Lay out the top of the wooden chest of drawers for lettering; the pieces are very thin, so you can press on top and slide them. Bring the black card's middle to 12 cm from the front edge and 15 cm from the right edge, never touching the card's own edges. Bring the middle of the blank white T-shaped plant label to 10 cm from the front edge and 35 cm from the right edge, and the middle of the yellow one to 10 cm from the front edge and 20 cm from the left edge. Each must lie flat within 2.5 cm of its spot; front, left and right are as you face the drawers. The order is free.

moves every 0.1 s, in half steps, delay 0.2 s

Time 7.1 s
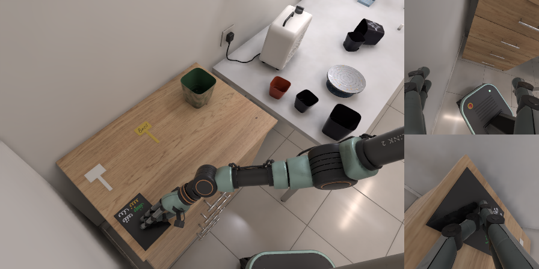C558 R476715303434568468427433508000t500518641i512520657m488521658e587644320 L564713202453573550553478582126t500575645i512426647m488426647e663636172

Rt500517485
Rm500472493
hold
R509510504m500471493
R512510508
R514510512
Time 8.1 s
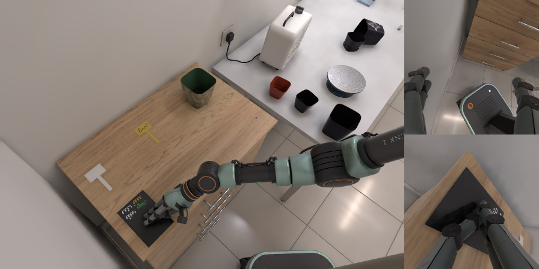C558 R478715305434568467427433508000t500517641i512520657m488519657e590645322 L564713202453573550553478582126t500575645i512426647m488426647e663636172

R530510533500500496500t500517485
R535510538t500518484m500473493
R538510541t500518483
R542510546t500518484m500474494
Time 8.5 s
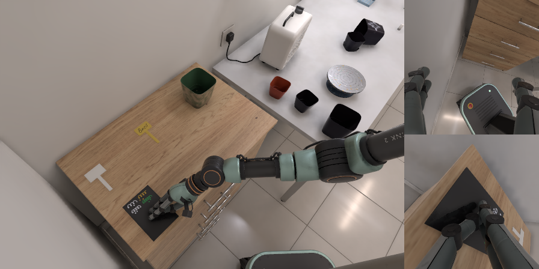C558 R482715310434568467426433508000t500517641i512519657m488518657e595646326 L564713202453573550553478582126t500575645i512426647m488426647e663636172

R541510547500500496500t500518483m500475494
R543510548t500519482m500476494
R545510549t500519483
R545510549t500519482m500477495
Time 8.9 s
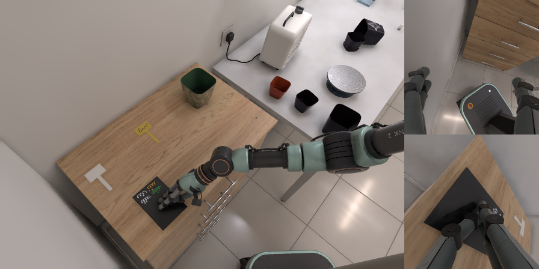C558 R489714319435568468426433508000t500516641i512519657m488518657e601646333 L564713202453573550553478582126t500575645i512426647m488426647e663636172

R541510547500500496500
R543510548t500519483m500479495
R543510548m500480495
R543510548t500519482
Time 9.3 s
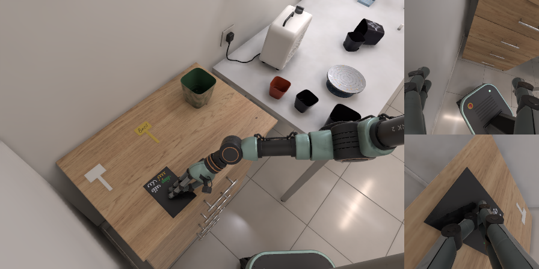C558 R496714329435569468426433508000t500516641i512519657m488518657e608644341 L564713202453573550553478582126t500575645i512426647m488426647e663636172

R543510548t500518483m500480496
R543510548m500481496
R543510548m500482496
R543510548
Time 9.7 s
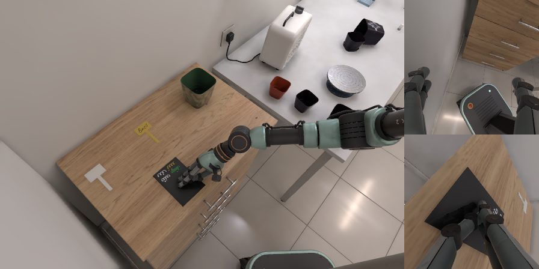C558 R503715338435569468426433507000t500516641i512519657m488519657e614642348 L564713202453573550553478582126t500575645i512426647m488426647e663636172

R543510548m500483496
R541510547m500484497
R542510550
R543510548m500485497
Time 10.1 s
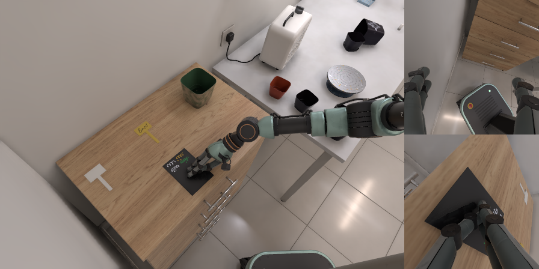C558 R511715347435569467426433507000t500516641i512519657m488519657e619638355 L564713202453573550553478582126t500575645i512426647m488426647e663636172

R543508548m500485497
R543508548t500517484m500486497
R541508547m500487497
R541508547t500520481
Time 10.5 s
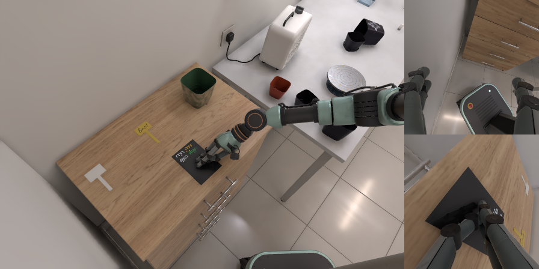C558 R518715357435569468426433507000t500516641i512519657m488519657e623633362 L564713202453573550553478582126t500575645i512426647m488426647e663636172

R541510547t500517484m500488498
R541508547
R542508550m500489498
R542508550m500489498
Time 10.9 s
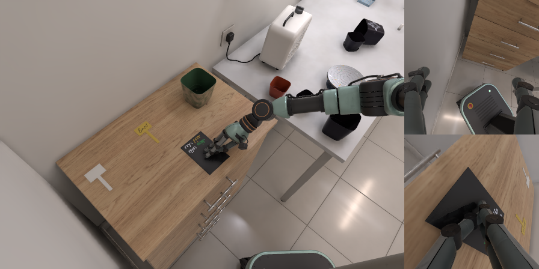C558 R525715366435569467426433507000t500516640i512519657m488520657e626629367 L564713202453573550553478582126t500575645i512426647m488426647e663636172

R543508548
R541508547t500520482m500490498
R541508547t500518483
R541508547m500491499
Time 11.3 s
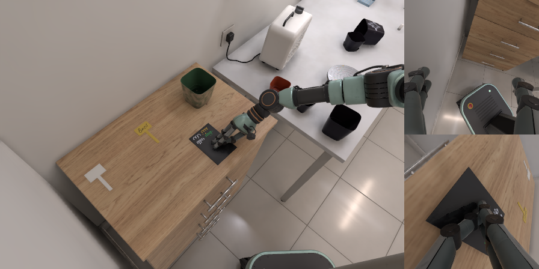C558 R533715376435569467426434507000t500517640i512519657m488520657e628625371 L564713202453573550553478582126t500575645i512426647m488426647e663636172

R541508547t500518484
R541508547t500518485m500491499
R541506547t500517485
R538506544t500516486
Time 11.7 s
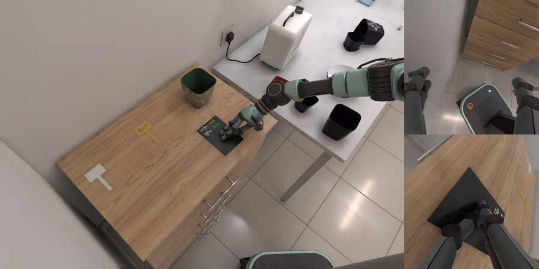C558 R540715385435569467426434507000t500517640i512519657m488522658e628622373 L564713202453573550553478582126t500575645i512426647m488426647e663636172

R534506539m500489498
R530506533t500516486m500489498
R525506526t500515487m500488497
R515506514t500516487m500488497
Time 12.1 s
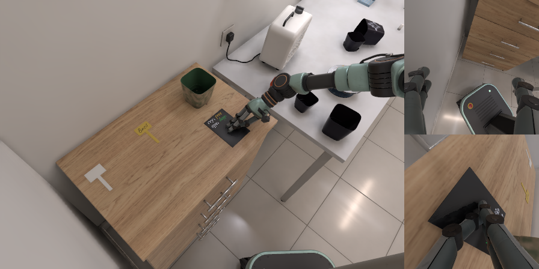C558 R546715393435569467426434507000t500518640i512519657m488523658e628621374 L564713202453573550553478582126t500575645i512426647m488426647e663636172

Rt500513489i500495499
Rt500514489i500495498m500488496
Rt500515488i500495498m500489496
R504502500t500514489i500495498m500487496
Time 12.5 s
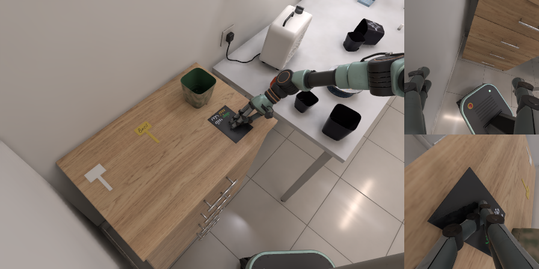C558 R549715396435569468426434507000t500519640i512520657m488522657e628620375 L564713202453573550553478582126t500575645i512426647m488426647e663636172

R504490500t500512491i500494497m500483495
R498472499502502496500t500513490i500494497m500484496
R480450495501506498500m500492499
R462432490500512500500t500515487i500495497m500497502
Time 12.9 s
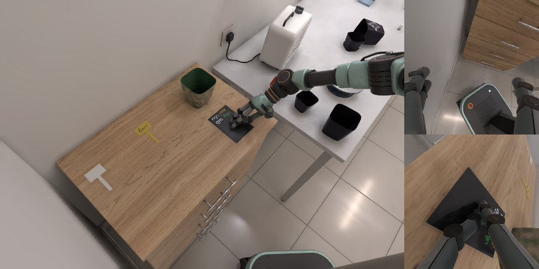C558 R549714396436570468425434508000t500520640i512519657m488518655e630617377 L564713203453573550553478582126t500575645i512426647m488426647e663636172

R441428484499518502500t500511491i500496499m500498502
R428432479499522502500t500512490m500497501
R419438479499522502500i500496500m500497500
R415444482500522500500t500510491m500497500
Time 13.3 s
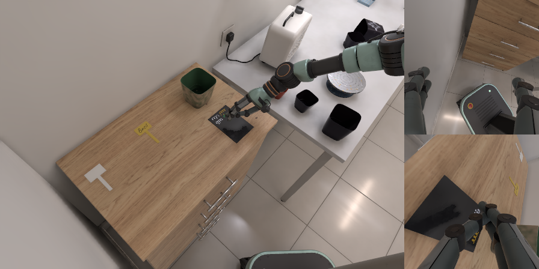C558 R540701395433570475426434515000t500522639i512519655m488524658e630604385 L565712203453573550553478582126t500575645i512426647m488426647e663636172

R425454485499520502500t500511490i500495500
R439464487499516502500t500512489i500495500
R444468487499514502500t500514487i500495500m500493499
R444468487499514502500t500510490
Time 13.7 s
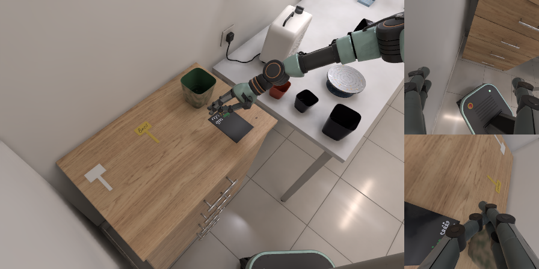C558 R523690391430569485429434526000t500522640i512520656m488527658e626601386 L564713203453573550553478582126t500575645i512426647m488426647e663636172

R444470487499516502500t500512488i500491499
R444470487500516500500t500512489i500492499m500496499
R437468487500516500500t500511491i500493499m500496499
R424462487502520501500t500511490i500494499
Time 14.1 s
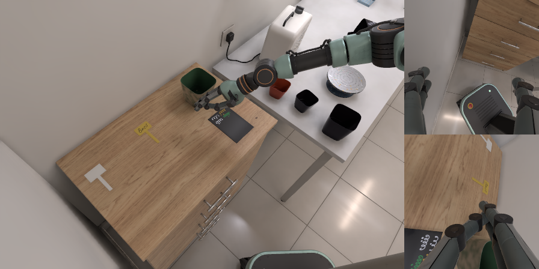C558 R511684389428569492433434534000t500522639i512520657m488524657e622607384 L564713203453573550553478582126t500575645i512426647m488426647e663636172

R411456485501524503500t500512490m500496499
R407454485501524503500t500513489i500494498m500495499
R405454484502524501500t500512490
R405452484502524501500t500510492i500495498m500494499
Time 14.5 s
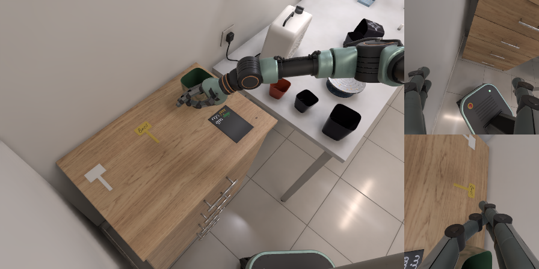C558 R494676386427568503439433543000t500522639i512520657m488524657e611620376 L564713203453573550553478582126t500575645i512426647m488426647e663636172

R410452484501524503500t500510491i500490497m500495500
R416454485499522502500t500511491i500495500m500494499
R428458487500518500500t500514488m500495500
R445464488502514501500t500510491
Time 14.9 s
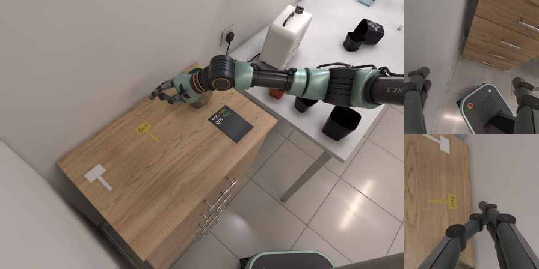C558 R476668384428568514447433552000t500523639i512520655m488524657e597627365 L564713203453573550553478582126t500575645i512426647m488426647e663636172

R470478492502510501500t500511490i500490498m500494500
R488488496i500494499m500494500
Rt500509492i500491498m500495500
Rt500510491i500495499m500495499
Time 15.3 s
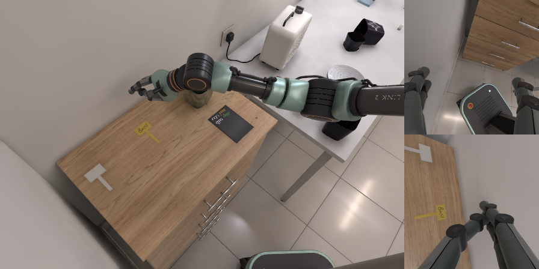C558 R463661382430568522453433557000t500523639i512520656m488525657e582628356 L564713202453573550553478582126t500575645i512426647m488426647e663636172

Rt500511490i500491498
Rt500514487i500495500
Rt500510491
R504498497t500512489m500495499
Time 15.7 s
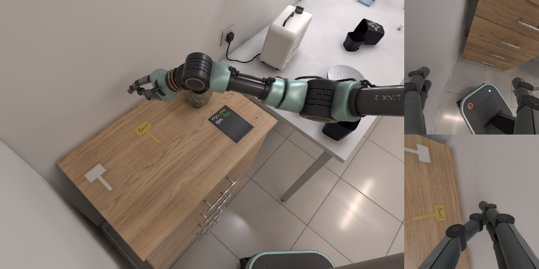C558 R463661382430568522453433557000t500523639i512520656m488525657e582628356 L564713203453573550553478582126t500575645i512426647m488426647e663636172

Rt500511490i500492499m500494499
Rt500510491i500493499
hold
Rt500511491i500493498m500494499
Rt500513488m500495500
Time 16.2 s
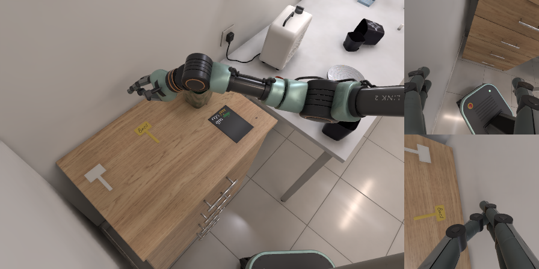C558 R463661381430568522453433557000t500523639i512521657m488524657e583628356 L564713203453573550553478582126t500575645i512426647m488426647e663636172

R503500499t500510492i500492498m500494499 L503504499
R503510499t500511491i500494498e500514500 L503512499e500514500
R503522499t500511492m500495500e500528500 L501522498e501526498
R501534498t500509493i500495499m500494499e498538499 L501534498e501538498
R501540498t500510492e499542497 L503544499e499542502
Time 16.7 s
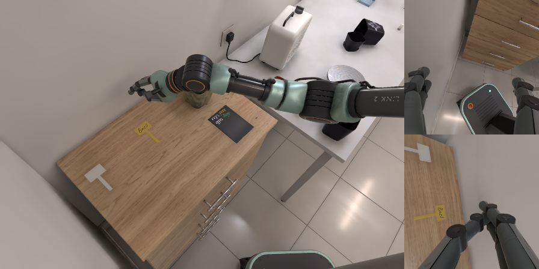C558 R463664381430568522453433557000t500524639i512521655m488525657e583631356 L564716203453573550553478582126t500575645i512426647m488426647e663638172

R501550498t500510491i500494500m500494499e500544496 L502552501e497546505
R503550499t500508492m500494500e501544498 L500550500e496546504
R503544499t500510490m500493500e501544498 L501544498e497544501
R503538499t500508492i500489498m500494500e500542500 L503540499e501542498
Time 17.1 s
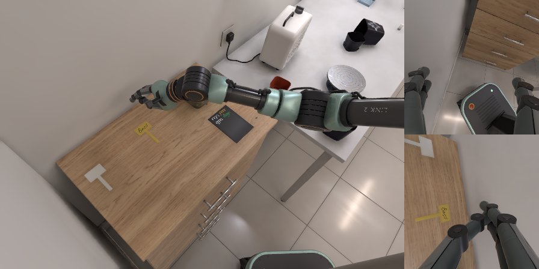C558 R463673381430568522453433557000t500524639i512522656m488525657e583637356 L564725203453573550553478582126t500575645i512426647m488426647e663645172

R503538499t500510492e500542500 L503540499e500542500
R503538499t500511490i500494499m500495500e500542500 L503540499e500542500
R503538499t500511490e500542500 L503540499e500542500
R503540499t500510491i500495500m500495499e500544500 L503542499e500544500
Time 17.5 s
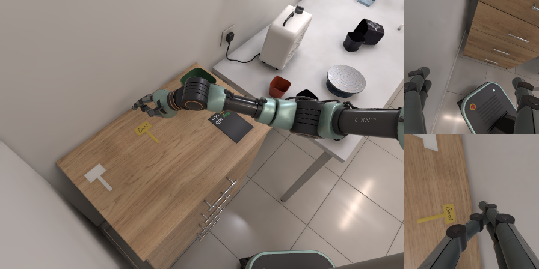C558 R463683381430567522453433557000t500523639i512520656m488525657e583649355 L564735203453573550553478582126t500575645i512426647m488426647e663657173

R502542501e500544500 L503542499e500544500
R502540501t500513488i500490498e498542499 L500542500e500544500
R503538499t500509492i500493499m500495499e500542500 L500542500e500542500
R501538498t500511491i500492498m500494499e500542500 L503540499e500542500
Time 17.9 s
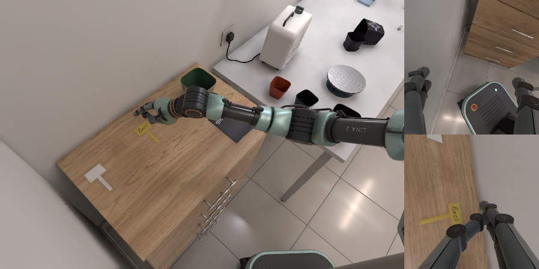C558 R463691381430568522453433557000t500523639i512522657m488525657e583656355 L564743203453573550553478582126t500575645i512426647m488426647e663664173

R501540498i500491497m500495499e498542499 L503540499e500542500
R501540498t500509493i500494498m500494499e498542499 L503540499e500542500
R503540499t500510492e500542500 L500542500e498542499
R503540499t500512489m500494499e500542500 L501542498e500542500
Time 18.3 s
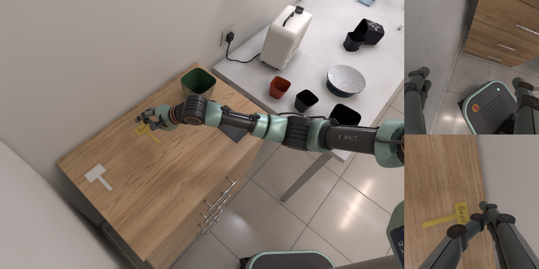C558 R463701381430567522453433557000t500524639i512520655m488525656e583667355 L564753203453573550553478582126t500575645i512426647m488426647e663675173

R503538499t500509492i500494500e500542500 L501538498e501542498
R503530499t500510491m500492499e499540502 L503530499e503540495
R503518499t500511490m500494499e500532504 L502520501e504532496
Rt500510492i500493499m500494500 L503510499
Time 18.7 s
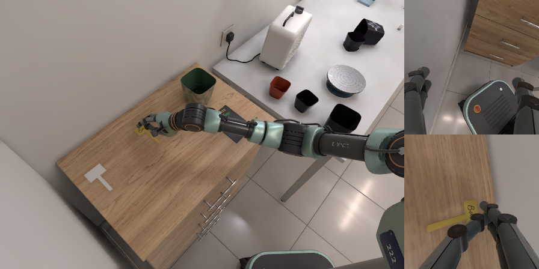C558 R463710381430568522453433557000t500524639i512522656m488525656e583676356 L564761203453573550553478582126t500575645i512426647m488426647e663684172

R501498498t500508493 L501502498
Rt500509493i500489497
Rt500512490m500494499
Rt500509492i500494499
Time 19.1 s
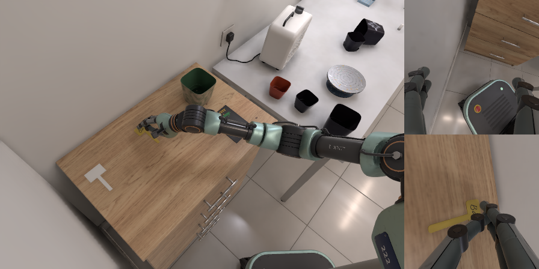C558 R463710381430567522453433557000t500524639i512521656m488525657e583678356 L564763202454573550553478582126t500575645i512426647m488426647e663686172

R503500499t500510491
R502510496t500508492m500493499
R502522492t500508493m500494499
R502528492t500510492m500492498
R502530496t500510492m500494499
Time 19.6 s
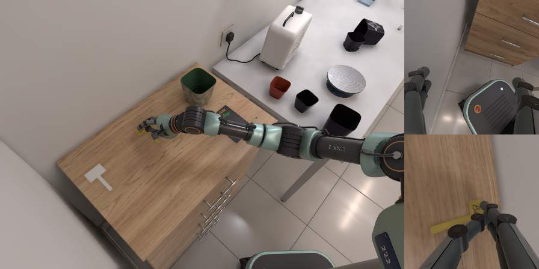C558 R463713381430568522453433557000t500524639i512522656m488525656e583678355 L564763202453573550553478582126t500575645i512426647m488426647e663686172

R501520498t500511491
R504508497t500510492i500493498
R504506496t500507494i500493498m500491500
R504506493t500508493m500488499
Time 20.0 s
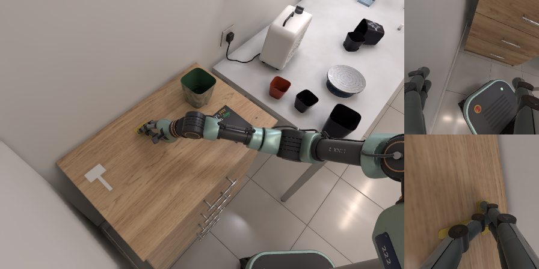C558 R463716380429567522454432557000t500525638i512522656m488527656e583680353 L565763202453573550553478582126t500575645i512426647m488426647e663686172

R507506486m500486499
R511504479m500483498
R516504468m500482497
R521504459i500493499m500480496
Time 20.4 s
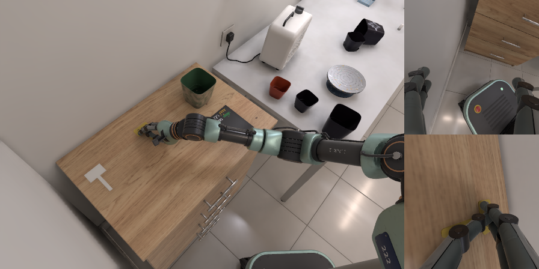C558 R464717377429567522454432557000t500525638i512522655m488528657e584681353 L564763202453573550553478582126t500575645i512426647m488426647e663686172

R525506445t500509492i500493500m500478496
R530506437m500478495
R533506425497500496500i500493500m500475494
R536506415m500474494
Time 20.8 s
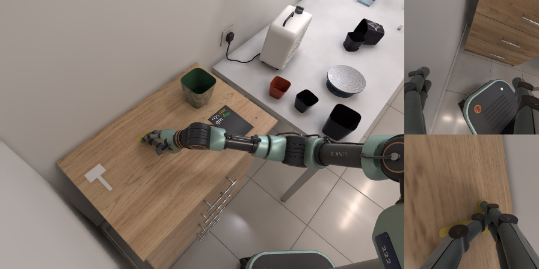C558 R468716367429567523454432556000t500525639i512522656m488526657e589685350 L564763202453573550553478582126t500575645i512426647m488426647e663686172

R538508411t500509492i500493499m500474494
R540508411497500496500m500472494
R540508411i500489497m500473494
R538508410i500493498m500474496
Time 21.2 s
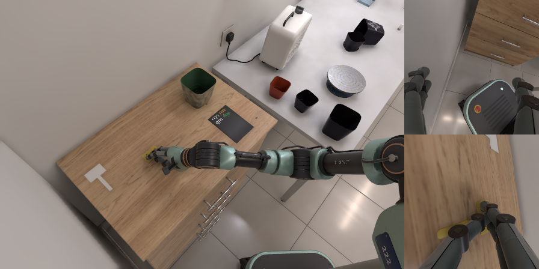C558 R476716349429567522453432556000t500524639i512522656m488524656e595692340 L564763202453573550553478582126t500575645i512426647m488426647e663686172

R535508417496502494500i500494499
R532508427m500476496
R526508444497500496500m500476496
R519508462i500494500m500475496
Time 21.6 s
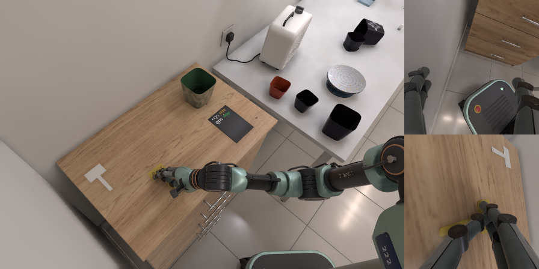C558 R483716332430568522453433557000t500524639i512521656m488525658e600697325 L564763202453573550553478582126t500575645i512426647m488426647e663686172

R511508479t500509492
Rm500473495
Rt500508494i500490499m500469494
Ri500494500m500469491
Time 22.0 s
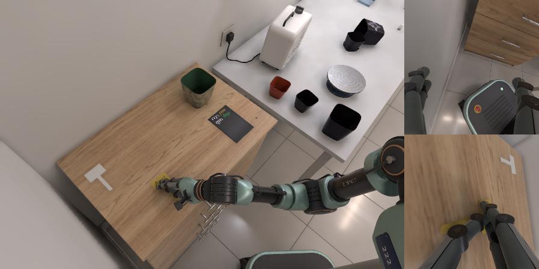C558 R485716327430568522453433557000t500523640i512521657m488526658e602698319 L564763202453573550553478582126t500575645i512426647m488426647e663686172

Rt500512490i500492500m500469490
Rt500509493i500494500
hold
R504508500t500508494i500495499m500470491
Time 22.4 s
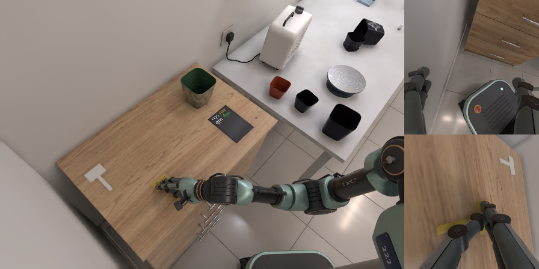C558 R485716327430568522453433557000t500523640i512523658m488521656e601698319 L564763202453573550553478582126t500575645i512426647m488426647e663686172

R504494500i500494499m500473492
R495478502i500495499m500474493
R466462505498498499500i500497499m500488498
R437454509500496500500m500497500
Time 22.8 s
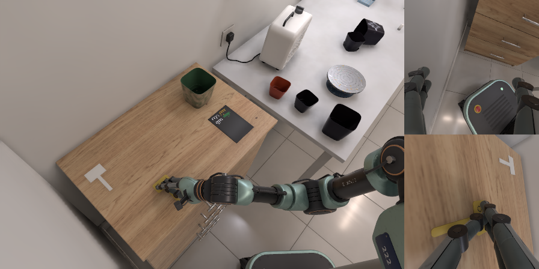C558 R484714327431569522452434557000t500522640i512522657m488516655e600698319 L564763202453573550553478582126t500575645i512426647m488426647e663686172

R416460512500494500500t500508493i500497500m500499500
R403472514499492502500m500498500
R395482517500492504500t500507493m500497501
R398492516501492503500i500496500
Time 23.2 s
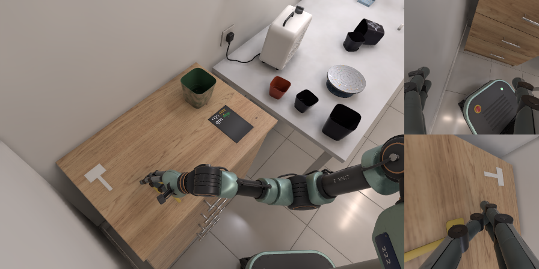C558 R467706329430569519450434556000t500523640i512523657m488521656e583692322 L564763202453573550553478582126t500575645i512426647m488426647e663686172

R394498514501492503500i500497500m500497501
R399506514501492503500i500498499m500498500
R411514513500492504500t500509494i500498499m500494499
R422520513500494504500i500495498m500491498
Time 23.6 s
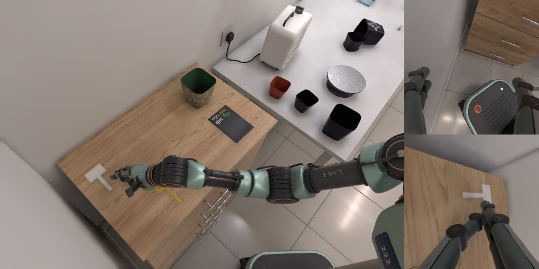C558 R445706332428568515448433552000t500522640i512523658m488525658e565680322 L564763202453573550553478582126t500575645i512426647m488426647e663686172

R442524509501496503500t500511493i500493498m500491498 L502498501
R460522504501496503500t500511492i500492498m500490497
R479516501t500509494i500495500
R493506501t500508495i500490499m500492497
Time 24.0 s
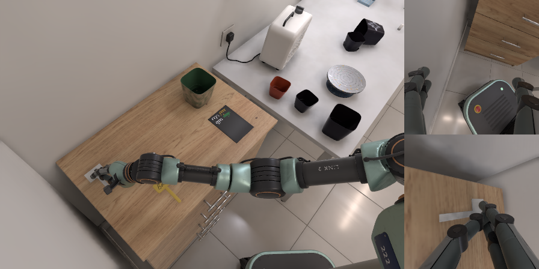C558 R431711334426566513447432550000t500523640i512520656m488524658e554668321 L564763202453573550553478582126t500575645i512426647m488426647e663686172

Rt500507495i500494500m500492498
Rt500507494i500492500m500489497
Rt500508492i500493500m500493499
Rt500507494
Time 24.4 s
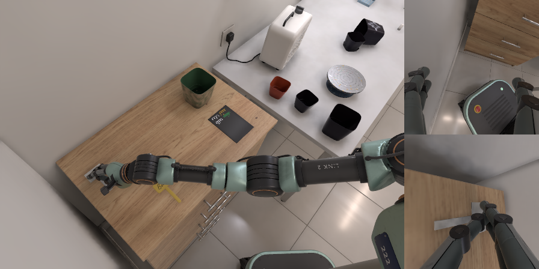C558 R430712334426566512447431550000t500524640i512523657m488521656e552666321 L564763202453573550553478582126t500575645i512426647m488426647e664686172

R502500501t500509493i500494499m500494500
R497506505t500512491i500492498m500494500
R496512509t500510493i500491498m500494500
R496520507i500491497m500491499
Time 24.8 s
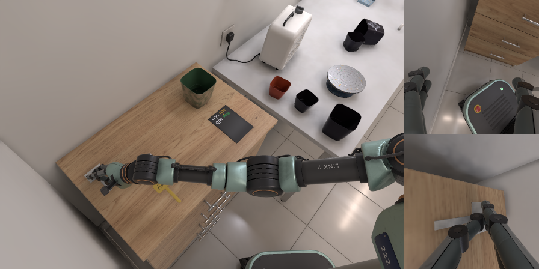C558 R429713334426566512447431550000t500523640i512524658m488521657e552665321 L564763202453573550553478582126t500575645i512426647m488426647e663686172

R501524503t500508495i500491497m500492500
R504512500t500512491i500492497m500493500
R508508502t500510493i500493498
R508506506t500509493m500494500
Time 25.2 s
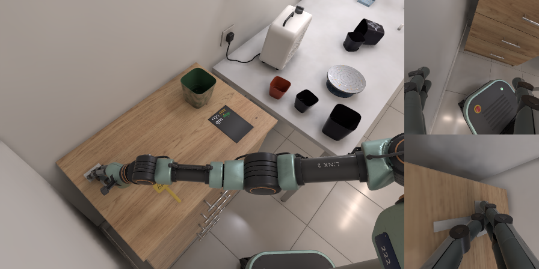C558 R429716335425565513448431550000t500524640i512521656m488526658e550662321 L564763202453573550553478582126t500575645i512426647m488426647e663686172

R511504510t500510492
R515504514i500493500
R523504521t500509494
R531504527499500497500t500510493i500488498m500493499
